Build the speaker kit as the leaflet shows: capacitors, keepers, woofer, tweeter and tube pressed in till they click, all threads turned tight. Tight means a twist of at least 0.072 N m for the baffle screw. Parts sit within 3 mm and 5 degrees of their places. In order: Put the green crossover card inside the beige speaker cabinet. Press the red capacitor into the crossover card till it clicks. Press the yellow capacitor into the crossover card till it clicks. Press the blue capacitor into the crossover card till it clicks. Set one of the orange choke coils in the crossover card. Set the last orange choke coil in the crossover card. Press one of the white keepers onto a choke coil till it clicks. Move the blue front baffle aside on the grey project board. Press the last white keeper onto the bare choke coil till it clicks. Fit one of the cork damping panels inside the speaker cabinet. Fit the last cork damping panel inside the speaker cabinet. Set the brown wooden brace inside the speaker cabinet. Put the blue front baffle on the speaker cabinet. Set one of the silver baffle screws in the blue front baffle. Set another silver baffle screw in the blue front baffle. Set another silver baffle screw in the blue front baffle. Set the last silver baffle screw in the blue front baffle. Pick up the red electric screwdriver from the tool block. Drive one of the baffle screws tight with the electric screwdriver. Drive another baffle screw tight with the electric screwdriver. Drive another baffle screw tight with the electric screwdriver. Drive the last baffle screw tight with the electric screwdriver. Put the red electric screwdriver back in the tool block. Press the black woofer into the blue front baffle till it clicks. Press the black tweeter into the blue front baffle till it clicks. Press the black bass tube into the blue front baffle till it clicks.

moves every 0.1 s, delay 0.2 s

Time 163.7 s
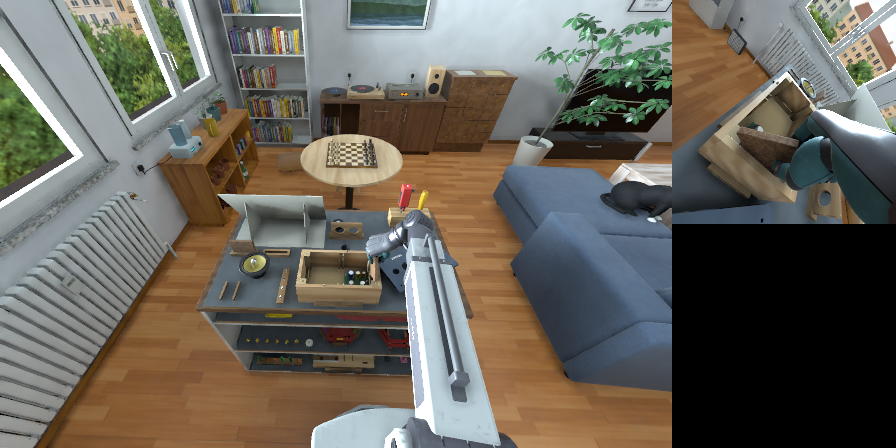C543 R535675390503599517400503502000t515541622i516562622m507532569r492528564l483531556e558624360

hold
hold
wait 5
R500497501t502515494i502487497
R501491501
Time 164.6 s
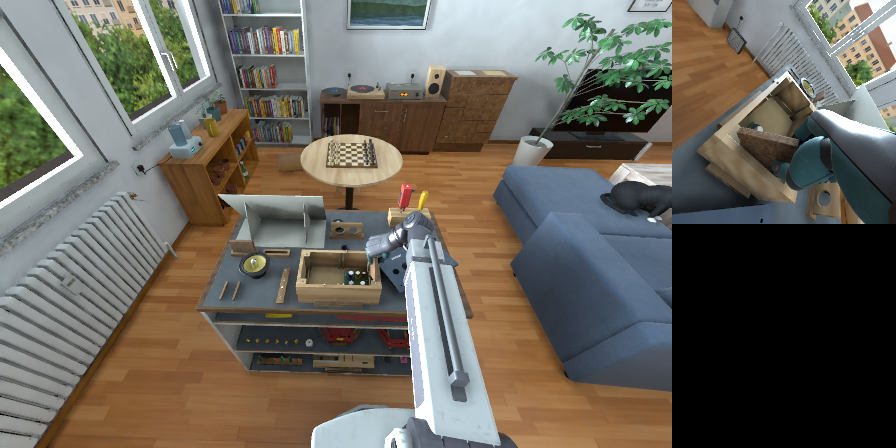C543 R535675390503598517400503502000t515541622i516562622m507532569r492528564l483531556e558624359

R501483501501500500500
R502479502502500501500
R503476503503500501500
R504476505504500501500
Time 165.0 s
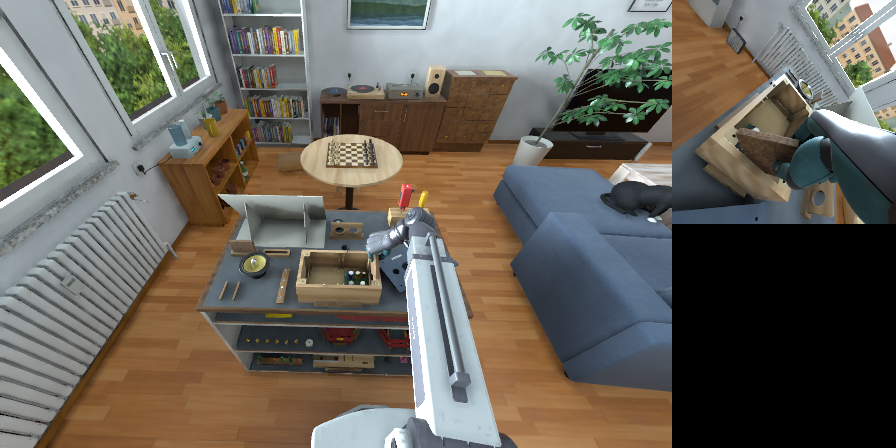C543 R535670390503598518400503502000t515540622i516562622m507533570r492528564l483531556e558621359

R505481506506500501500
R507487507507500502500
R507493508508500502500
R507498508508500502500
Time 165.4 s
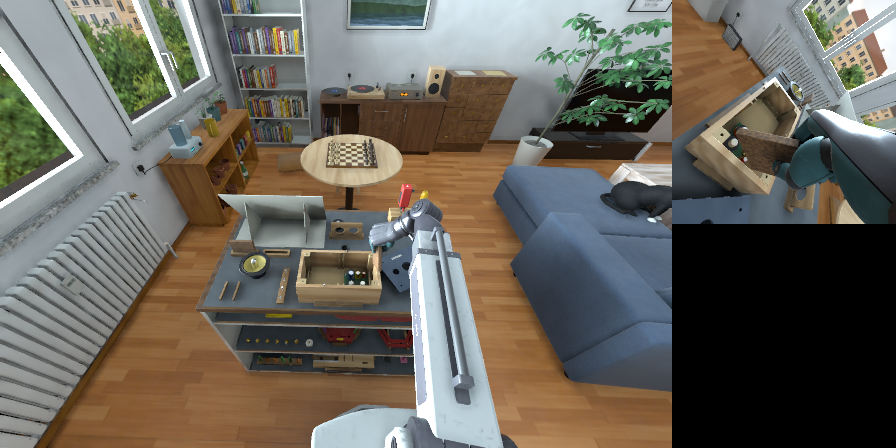C543 R536661392501597526400501502000t515540622i517562622m507533570r492528564l483531556e560614358

R506500507507500502500
R506500506506500502500
hold
R502501501501500500500
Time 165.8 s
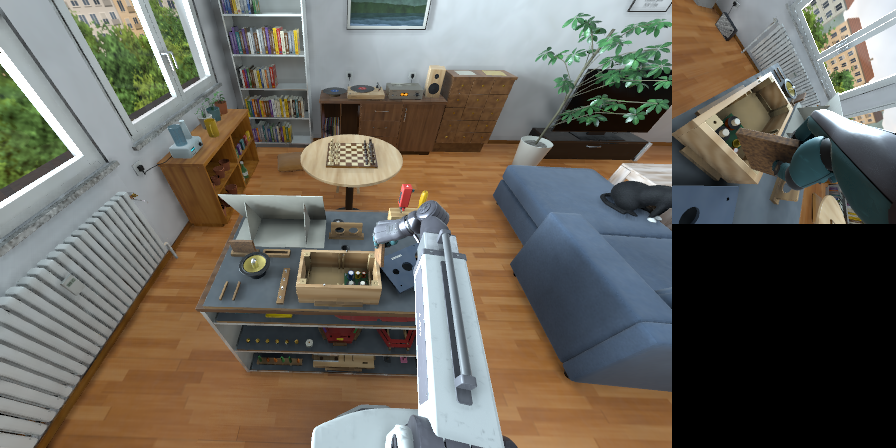C543 R539660395498593536400498502000t515540622i517562622m507533570r492528564l483531556e563614356

hold
hold
R500500501
hold
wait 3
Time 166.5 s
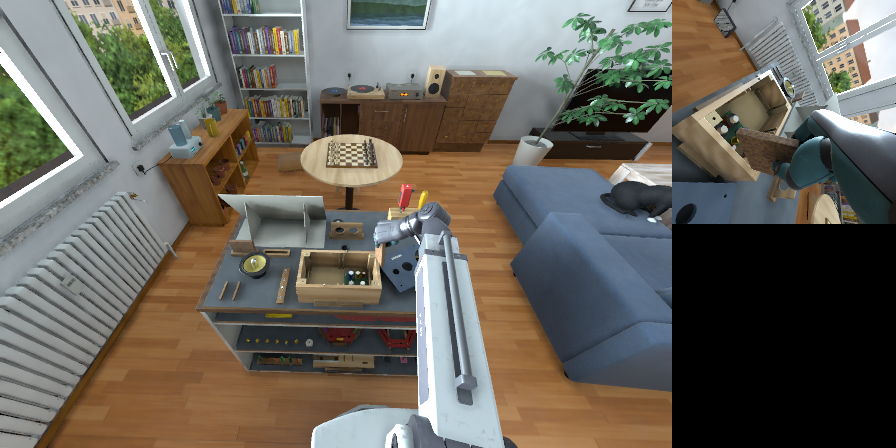C543 R539660396498593538400497502000t515540622i517562622m507533570r492528564l483531556e564614355

R500501501500501499500t503515494
R500503501500502498500
R499503501500503498500
R499502500
R499502500500502498500
R500503501499502498500
